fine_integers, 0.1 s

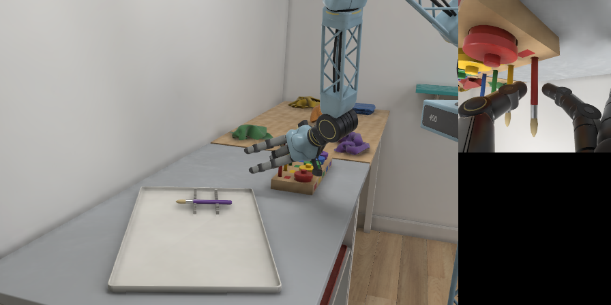R 511 -289 93, 26 -78 -57, 96 29 3, 22, tips 0 -24 176, 30 121 161, 0 22 178, -30 123 159. Base. Camera 962 1182 510, -18 -95 -25, -98 18 4
51081,-28927,9323,13577,18029,-6787,2241,0,-2388,17562,3034,12057,16064,0,2183,17847,-3034,12301,15854,0,0,0

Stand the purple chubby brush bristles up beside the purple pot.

51130,-27064,10940,13693,17964,-6628,2294,0,-2424,17552,3034,12502,15634,0,2136,17840,-3034,12550,15589,2,-2,-2
